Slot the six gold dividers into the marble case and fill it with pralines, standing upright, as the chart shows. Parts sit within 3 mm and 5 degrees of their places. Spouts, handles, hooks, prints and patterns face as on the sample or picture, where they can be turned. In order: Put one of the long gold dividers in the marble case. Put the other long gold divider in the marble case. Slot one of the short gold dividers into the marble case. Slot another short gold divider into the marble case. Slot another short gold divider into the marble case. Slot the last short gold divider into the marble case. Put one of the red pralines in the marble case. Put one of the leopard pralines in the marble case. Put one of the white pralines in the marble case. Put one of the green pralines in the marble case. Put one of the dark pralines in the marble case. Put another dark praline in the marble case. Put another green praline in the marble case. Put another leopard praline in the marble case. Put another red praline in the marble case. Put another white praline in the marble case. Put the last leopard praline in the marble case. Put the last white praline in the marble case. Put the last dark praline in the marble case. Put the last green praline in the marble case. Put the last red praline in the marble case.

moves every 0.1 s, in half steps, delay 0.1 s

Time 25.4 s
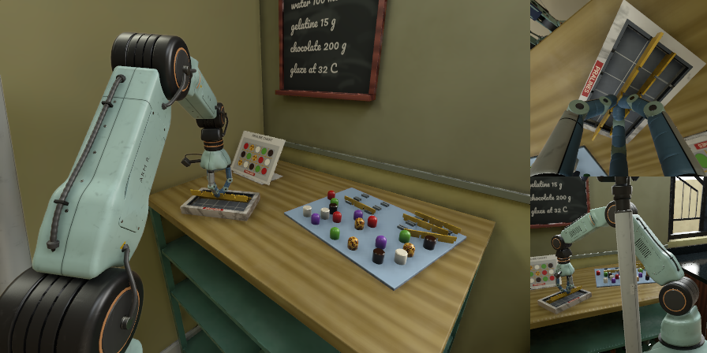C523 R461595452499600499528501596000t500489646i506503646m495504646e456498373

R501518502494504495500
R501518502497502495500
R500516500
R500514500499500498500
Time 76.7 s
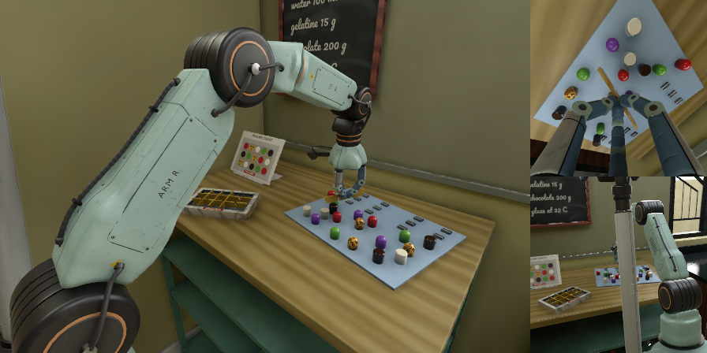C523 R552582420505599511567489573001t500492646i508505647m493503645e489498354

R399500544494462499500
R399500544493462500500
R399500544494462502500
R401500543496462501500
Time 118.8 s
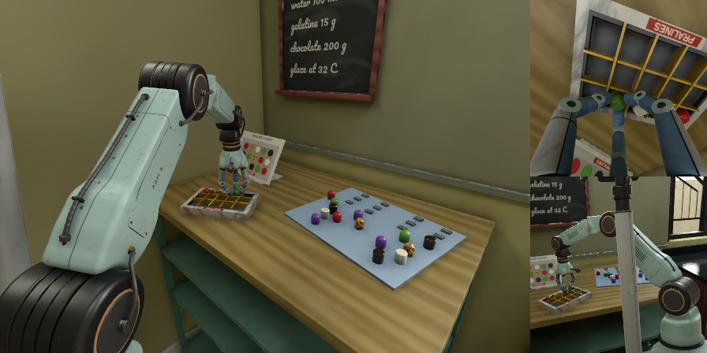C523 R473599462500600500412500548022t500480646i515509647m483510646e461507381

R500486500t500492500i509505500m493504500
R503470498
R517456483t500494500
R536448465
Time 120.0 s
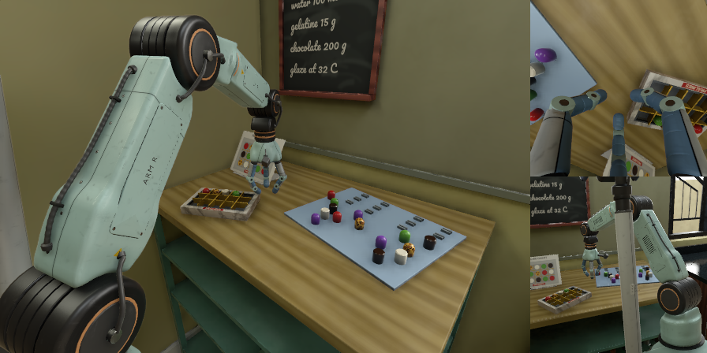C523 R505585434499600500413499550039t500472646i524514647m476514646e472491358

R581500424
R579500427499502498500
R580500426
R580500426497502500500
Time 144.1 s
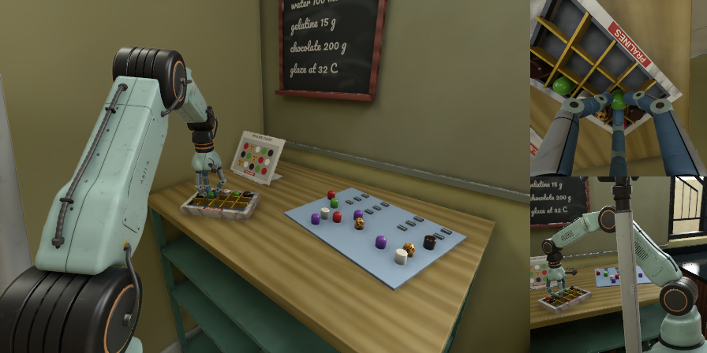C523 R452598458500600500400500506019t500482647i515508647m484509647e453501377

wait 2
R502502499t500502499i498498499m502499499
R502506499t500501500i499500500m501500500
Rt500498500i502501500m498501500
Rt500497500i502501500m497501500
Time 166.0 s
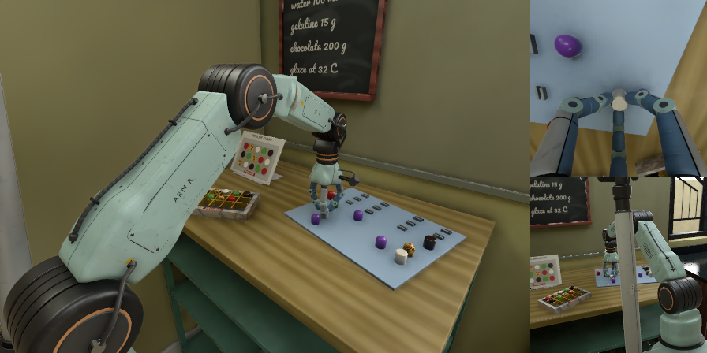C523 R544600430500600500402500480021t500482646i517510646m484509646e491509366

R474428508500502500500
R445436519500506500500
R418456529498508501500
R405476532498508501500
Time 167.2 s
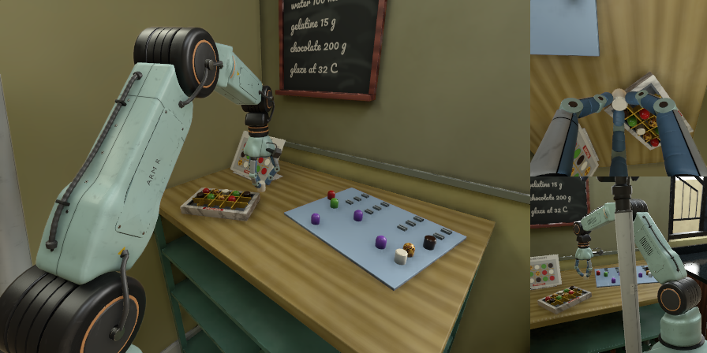C523 R494584446501600500400501494021t500482646i517510646m484509646e468495366

R443556520
R471554511500502500500
R492540503
R500526500
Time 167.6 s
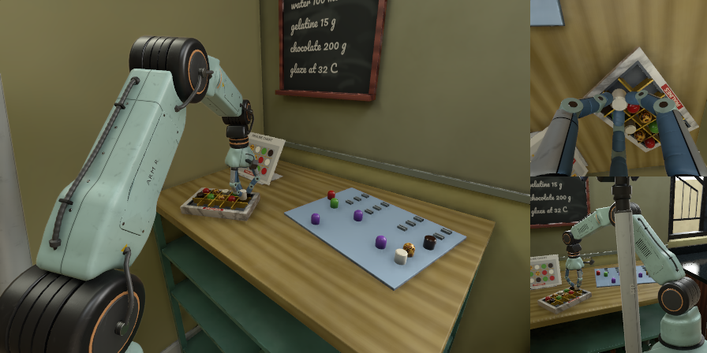C523 R481594451500600500400500497021t500482646i517510646m484509646e464498371

R503512500
hold
Rt500504499i495496498m505498498
hold
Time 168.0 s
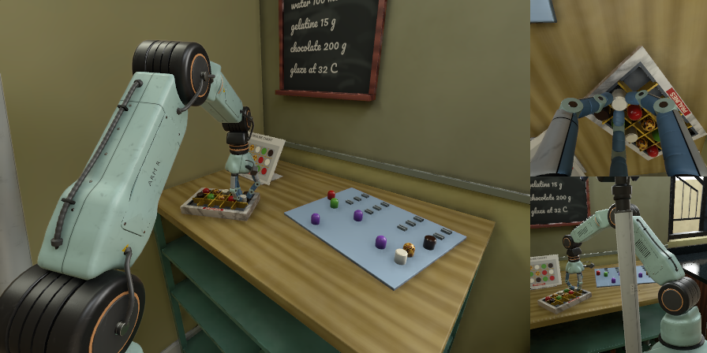C523 R481598451500600500400500497021t500482646i517510646m484509646e464499372

hold
hold
R500502500t500502499i497498499m502498499
R500506500t500500499i499500500m500499500
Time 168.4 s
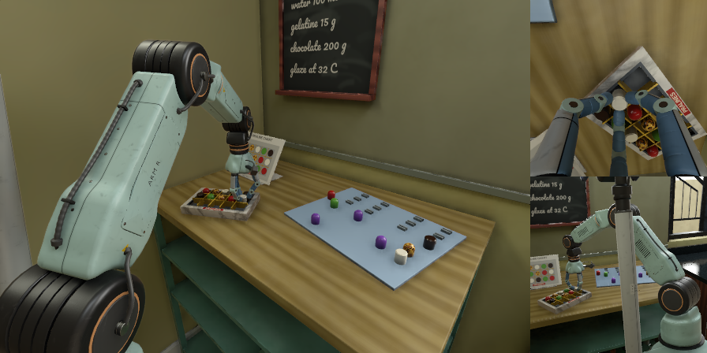C523 R481598451500600500400500497021t500482647i517510647m484510646e464499372

Rt500498500i502501500m498501500
Rt500497500i502501500m498502500
Rt500498500
hold
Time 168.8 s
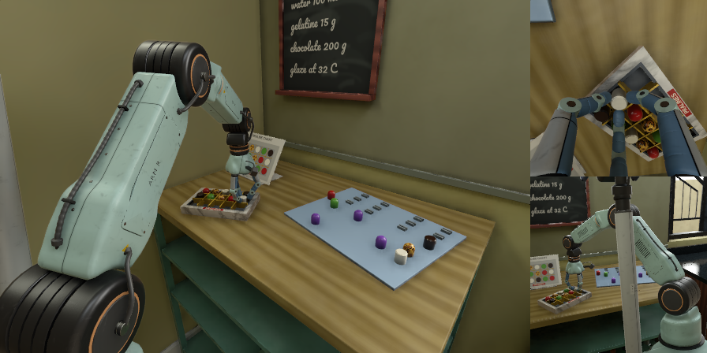C523 R481599451500600500400500497026t500479647i519511647m482511646e464500373

hold
R500486500t500494500i506503500m495502500
R503470498i506504500m494503500
R520456486500506500500t500495500i504503500m495502500
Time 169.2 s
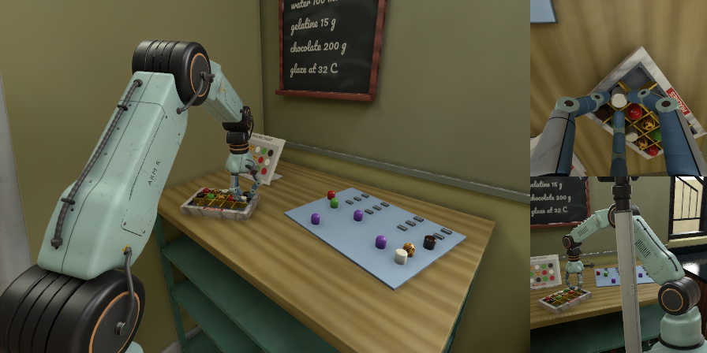C523 R481597451500600500400500497032t500475647i522512647m480512646e464499372

R541448471500512500500
R567454456500520500500
R581470445500524500500
R589484442500526500500
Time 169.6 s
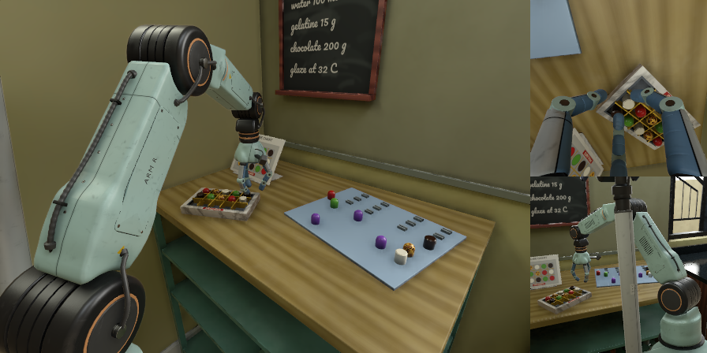C523 R492587444500600500400500508039t500472647i524514647m476514646e466495366

R592492440500526500500
R592496440498526501500
R591498441498526501500
R591500441499526498500
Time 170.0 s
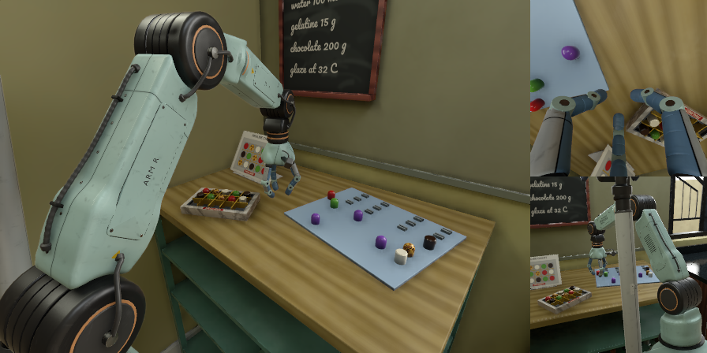C523 R512585431499600500404499528039t500472647i524514647m476514646e473492359

R591500438499526498500
R591500438499526498500
R589500442500526500500
R592500440500528500500
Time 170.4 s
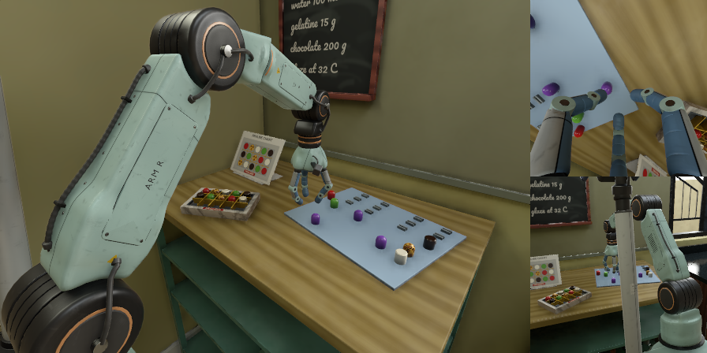C523 R535585416499600500413499549039t500472647i524514647m476514646e482493353

R589500439499526498500
R589500439499526498500
R589500442499526498500
R592502440499528498500
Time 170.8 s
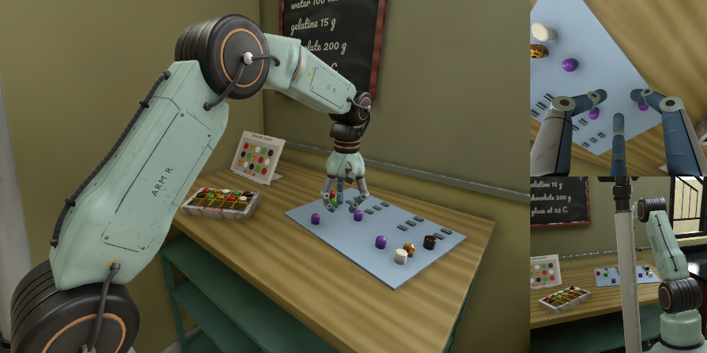C523 R552585405499600500423499564039t500472647i524514647m476514646e488495351

R592506440499526498500
R591510441500526500500
R587516443500526500500
R581528448499524498500
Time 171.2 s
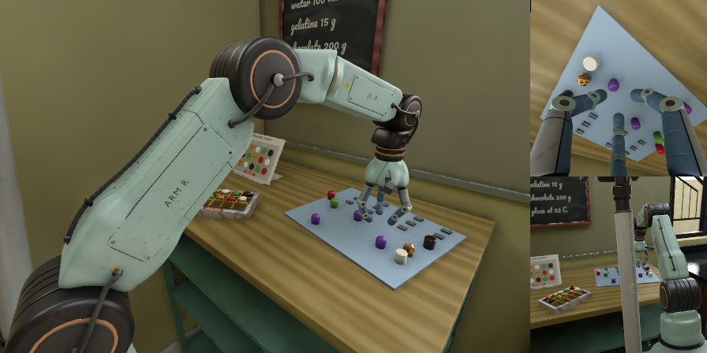C523 R573587392499600500437499578039t500472647i524514647m476514646e499502348

R568540454499520498500
R542542470499512498500
R520538486500506497500
R506526498
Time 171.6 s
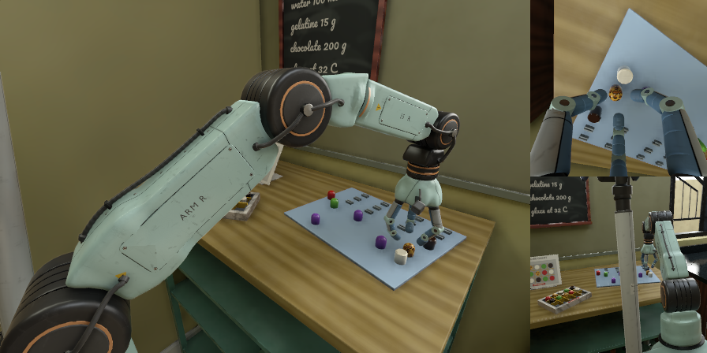C523 R585596384500600500448500585039t500472647i524514647m476514646e509512346

R501512502
R498504501
hold
hold
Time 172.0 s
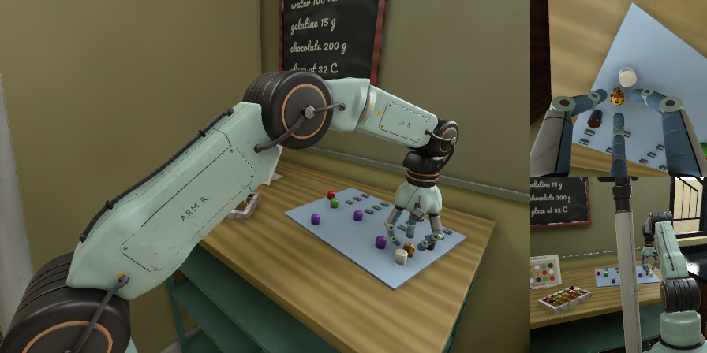C523 R585598384500600500448500585039t500472647i524514647m476514646e509512347

hold
hold
R504510502t500505500i495497500m504498500
R505518504
R503520505t500505500i495497500m504498500
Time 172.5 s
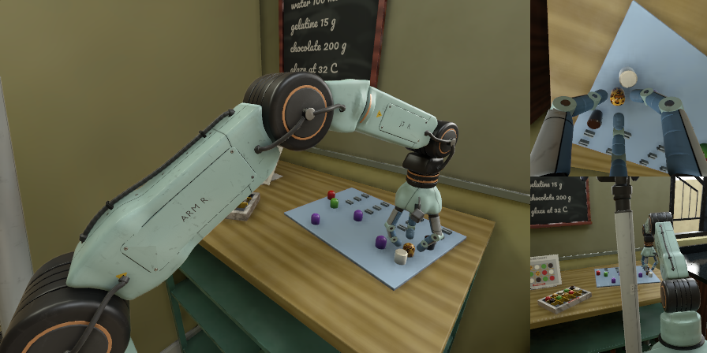C523 R586599384500600500448500585033t500476647i521512647m479513647e510513347

R501514502t500505500i495497500m504497500
R500506500t500505500i495497500m504497500
Rt500505500i495497500m504497500
Rt500505500i495497500m504498500
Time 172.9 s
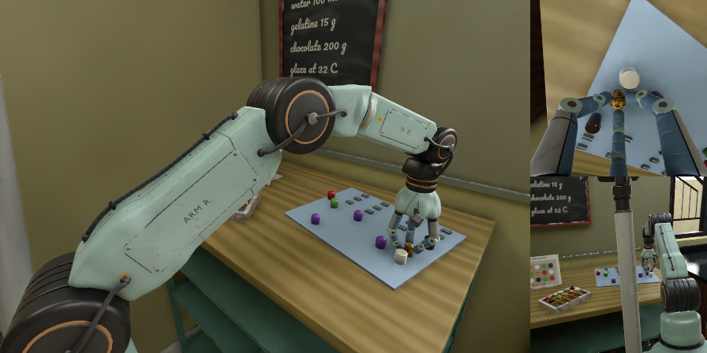C523 R586601384500600500448500585022t500481647i516510647m483510647e511514347

Rt500501500i497498500m505498500
Rt500503498i495497497m504498498
R500502500t500505498i493496496m506497497
Rt500505498m505497497
Ri494497497
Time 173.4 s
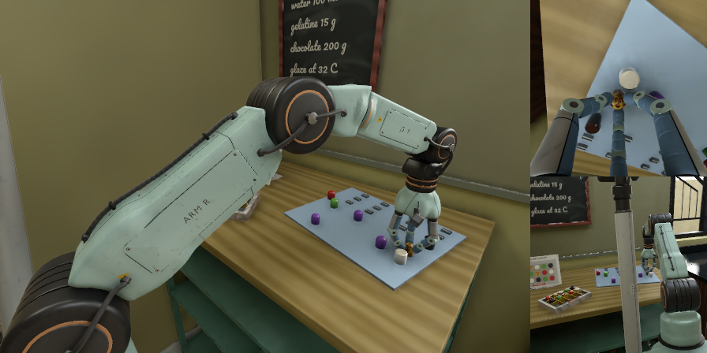C523 R586601384500600500448500585018t500483647i514508647m484509647e511514347

R500492500
R500478500
R496456501
R486432505
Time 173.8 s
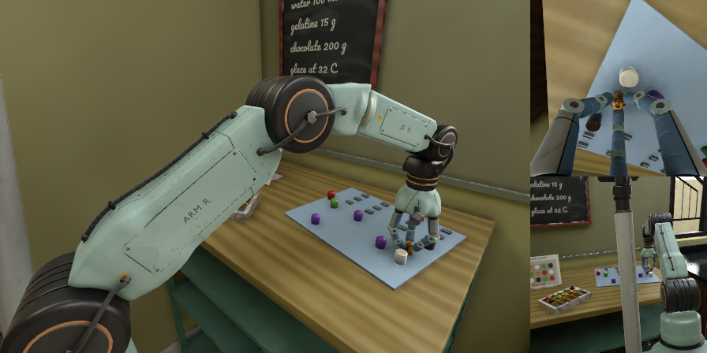C523 R586599385500600500448500585018t500483647i514509647m484509647e510513347

R465428517501504502500
R436440531501508502500
R416460540498510501500
R405474545498512501500
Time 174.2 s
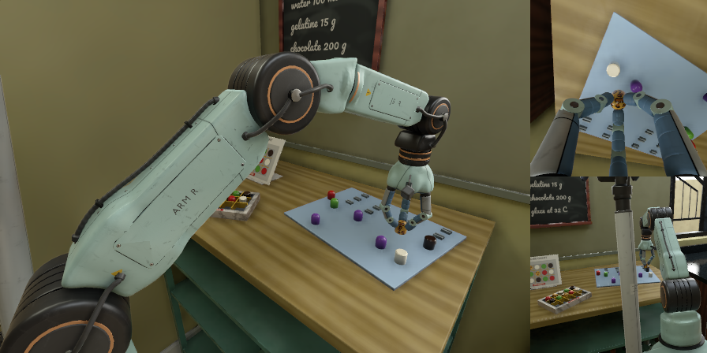C523 R578586388500600501450499587018t500483647i514509647m484509647e503505347

R403486546500512500500
R403492546500512500500
R405496545501512502500
R403500546501512502500
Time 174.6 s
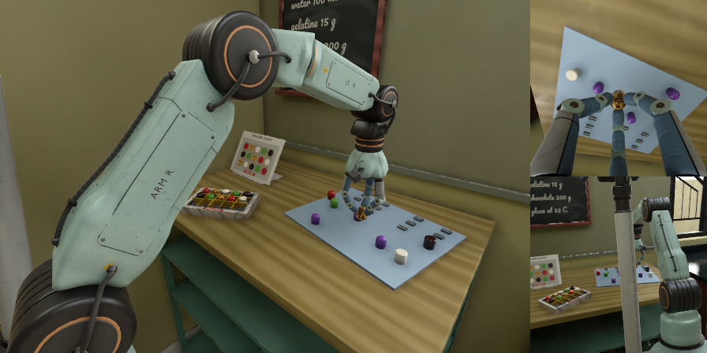C523 R557581398501600500459500591018t500483647i514509647m484509647e489494347

R403500546501510502500i496496497
R403500549501510502500
R403500546500512503500
R405500545500512503500
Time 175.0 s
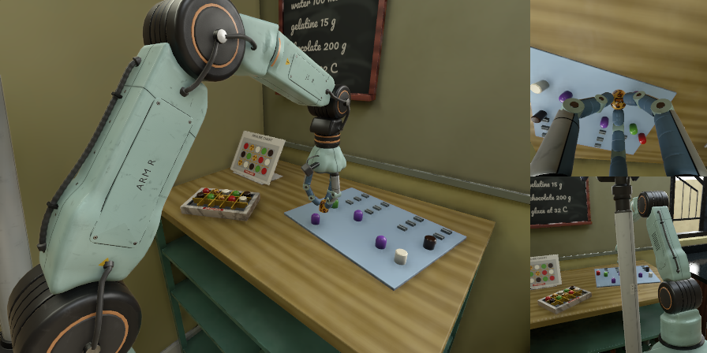C523 R536581408501600500466500594018t500483647i514508646m484509647e479488348

R403500546501512502500
R403500546501512502500
R401500548500512500500
R406500547500512500500
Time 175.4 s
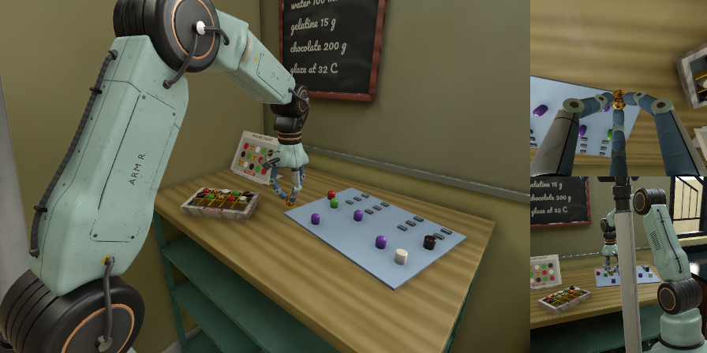C523 R514581417500600500476500597018t500483647i515508646m484509647e471485349

R404500548501512502500
R403500546501510502500
R405500545501510502500
R403500546501512502500
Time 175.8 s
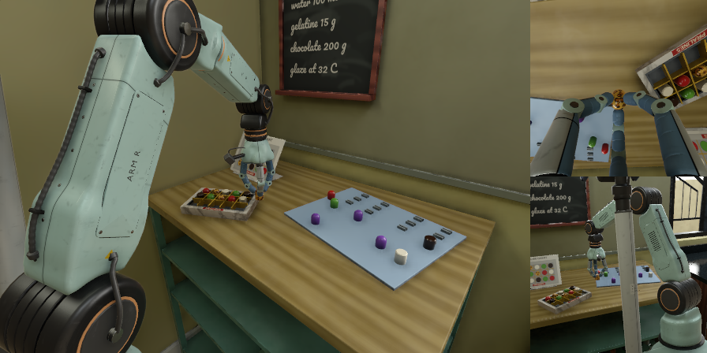C523 R493581427501600500484500599018t500483647i515508646m484509647e465485352

R405500545501512502500
R401500548501512502500
R403502546501512502500
R403504546500512503500
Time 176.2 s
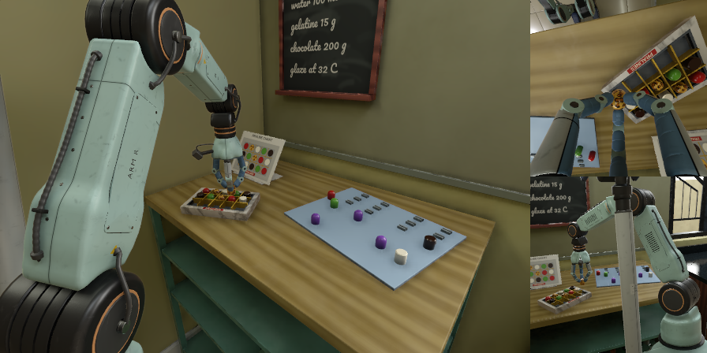C523 R471581437501600500493500600018t500483647i515508646m484509647e459486357

R406510547500512503500i495497498m505497497
R406518547501512502500
R416534540501510502500
R434554532501506502500
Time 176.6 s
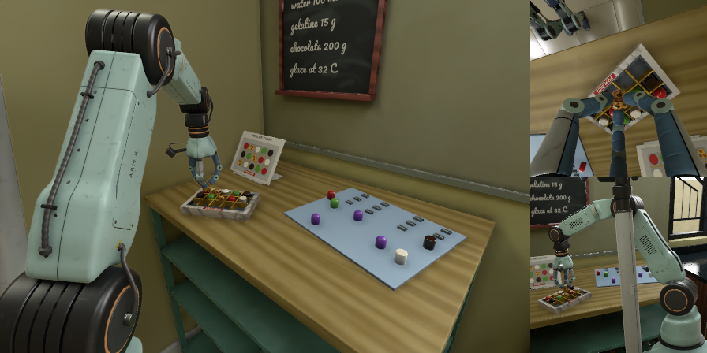C523 R450584447500600499502501600018t500483647i515508646m485509646e452491365

R462558519503504500500
R484550509
R498534501
R502520499
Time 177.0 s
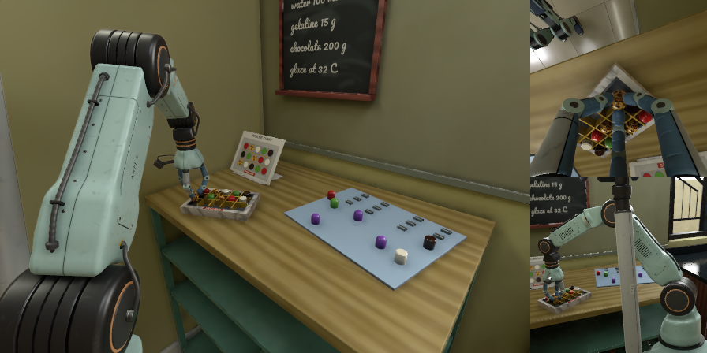C523 R440595452500600500506500600018t500483647i515508646m485509646e448496372

hold
hold
R500500500
hold
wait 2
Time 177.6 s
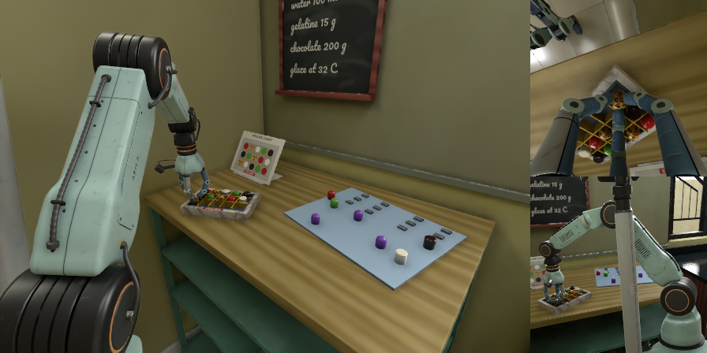C523 R440597452500600501506499600018t500483647i515508646m485509646e448496373

R502504499t500502499i497499499m502498499
R500508497t500499500i499500500m501500500
R500506497t500498500i502501500m498501500
Rt500498500
hold
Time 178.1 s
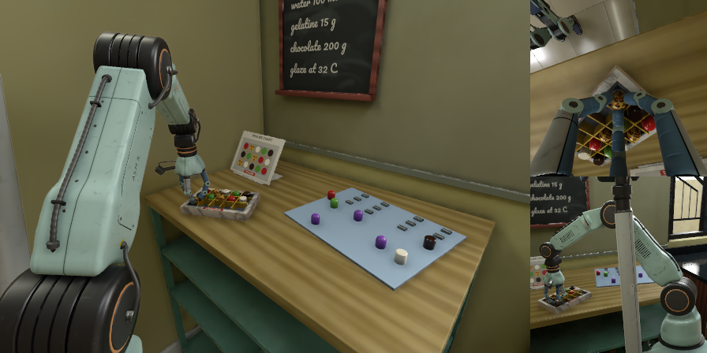C523 R440599451500600501506499600021t500481647i516509647m484509646e448497373

Ri501501500
hold
hold
R500488500t500492500i507504500m493504501
R503472498
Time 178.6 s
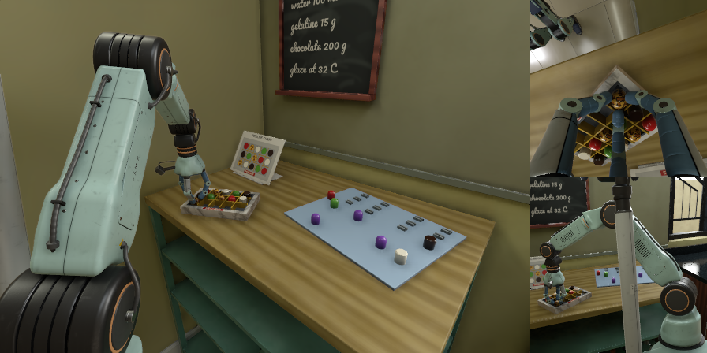C523 R440598451500600501506499600024t500480647i517510647m483510646e449497373

R519456489500502500500
R541448478
R565456464498504501500
R584470453498506501500
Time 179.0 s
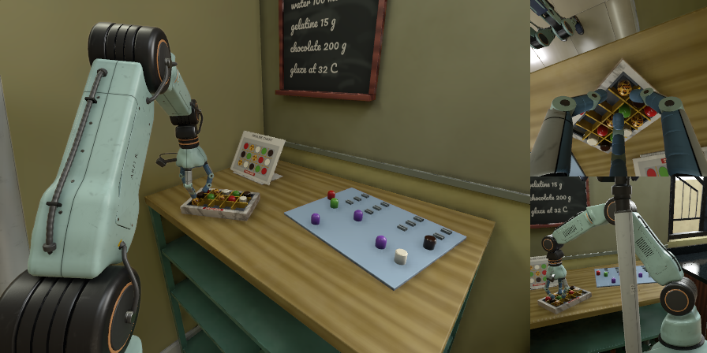C523 R445590449500600501507499600039t500472647i523514647m476513647e450493368

R592482450499508498500
R594490449499508498500
R594496449499506498500
R595498448499506498500
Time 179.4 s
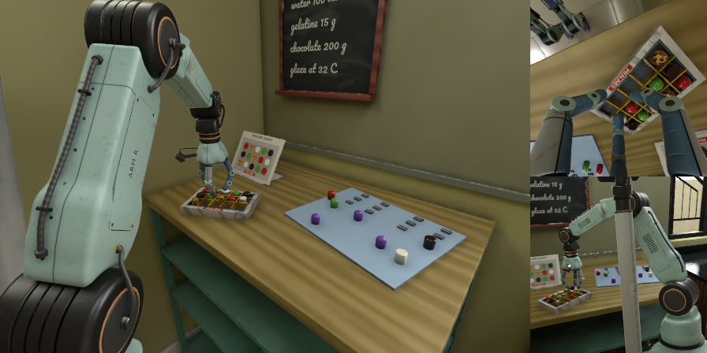C523 R464585439500600500512500599039t500472647i524514647m476514647e457487359

R592498450499506498500
R592500450500508500500
R595500448500508500500
R595502448499506498500
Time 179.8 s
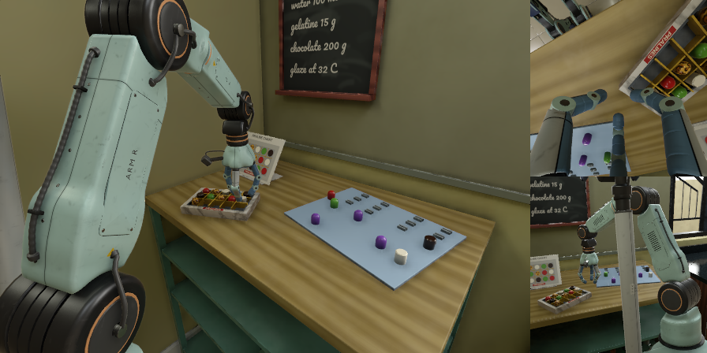C523 R485585428499600501517499599039t500472647i524514647m476514647e463484351

R592500450499506498500
R592500450499508498500
R594500449499508498500
R595500448499506498500
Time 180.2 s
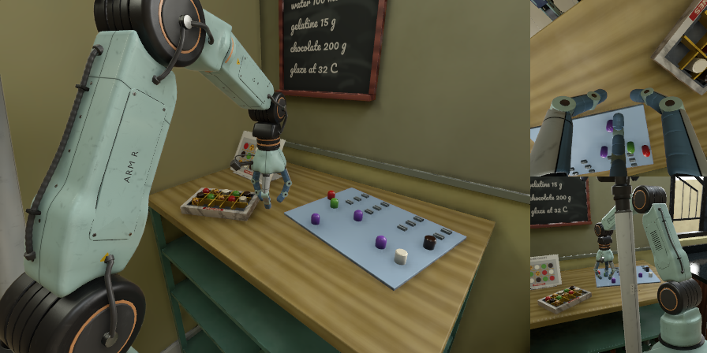C523 R505585417499600501522500597039t500472647i524514647m476514647e468484347

R594500449499506498500
R594500449499508498500
R594500449499508498500
R592500450499506498500
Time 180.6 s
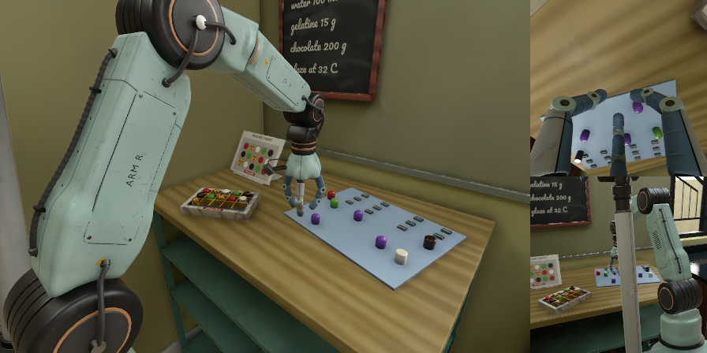C523 R527585405499600500528500596039t500472647i524514647m476514647e475485345

R592500450499506498500
R594502449499508498500
R595502448499508498500
R595504450500506500500
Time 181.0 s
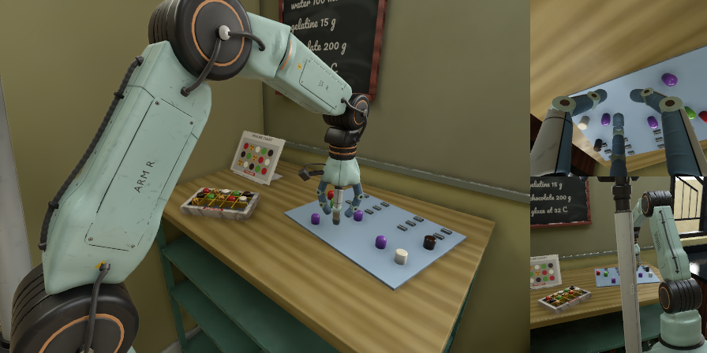C523 R547585394499600500533500595039t500472647i524514647m476514647e484489344

R592510450500506500500
R592518450499508498500
R583530454499506498500
R568538464499504498500
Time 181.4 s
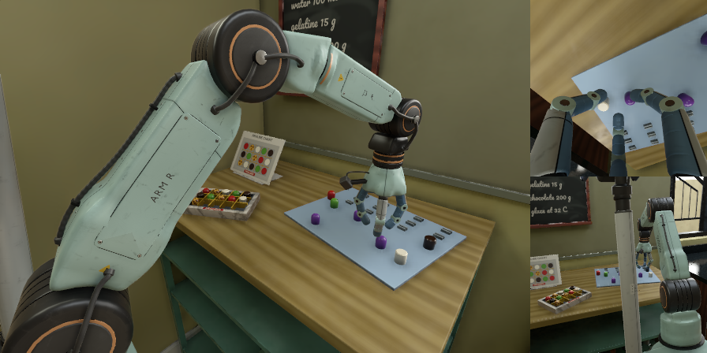C523 R568588383499600500538500593039t500472647i524514647m476514647e496497344

R543540477
R517536490500502497500
R503524498
R500512500
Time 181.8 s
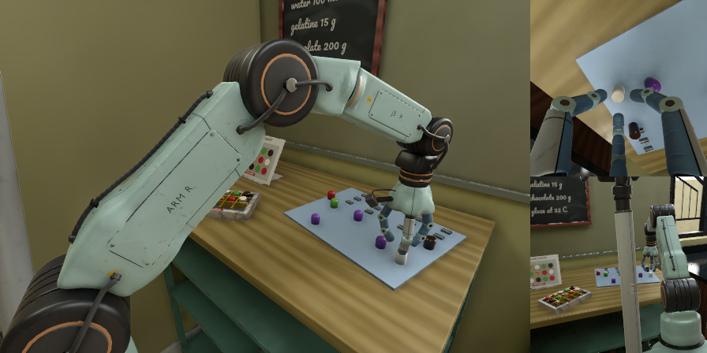C523 R578596378500600500540500592039t500472647i524514647m476514647e504504343

hold
hold
hold
hold
hold
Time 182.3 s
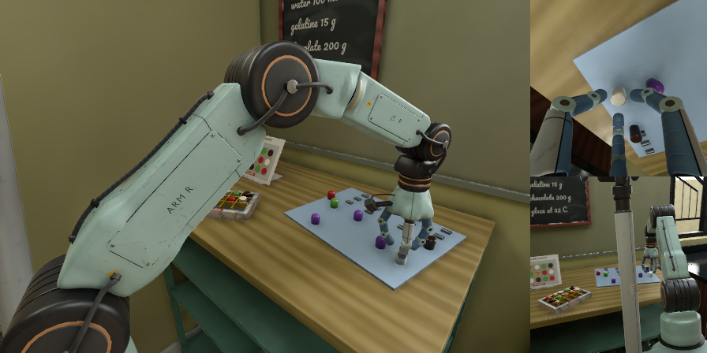C523 R578597378500600500540500592039t500472647i524514647m476514647e504504343

R503508500t500506500i495497500m506497500
R503514500
R503516500t500506500
R500512500t500506500i495497500m506497500
R500508500t500506500i495497500m505497500
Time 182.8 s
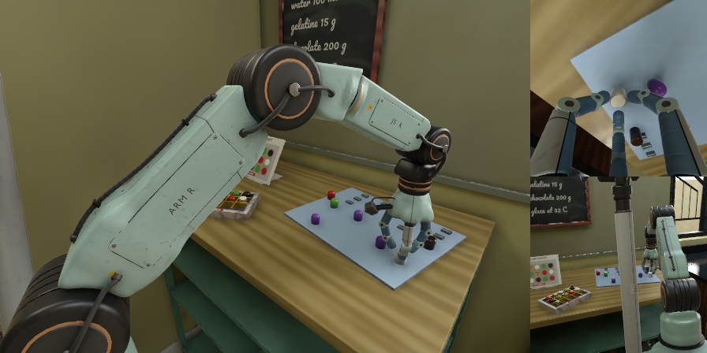C523 R579600378500600500540500592027t500479647i519511647m481511647e505505344

Rt500506500i495497500m506497500
Rt500502499i497498499m504498498
Rt500505497i494496496m507496496
hold
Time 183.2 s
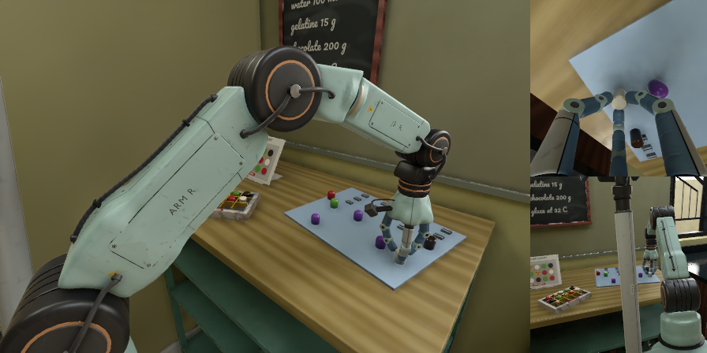C523 R579600378500600500540500592022t500482647i517510647m484510648e505505344

Ri494497497
R500498500
R500486500
R498468501
